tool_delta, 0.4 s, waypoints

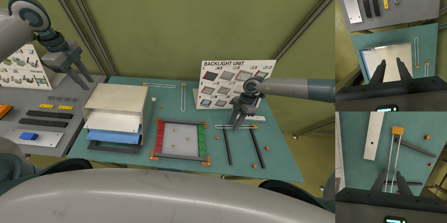R 395 611 290, -3 93 -37, 5 -37 -93, 38. L -374 371 392, 0 100 0, 10 0 100, 40. Base. Head 6 57. Camera 638, 0 84 54, 100 0 0

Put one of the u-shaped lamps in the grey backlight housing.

R500499502501500500484 L500500500500501500500 B500500500 E499499
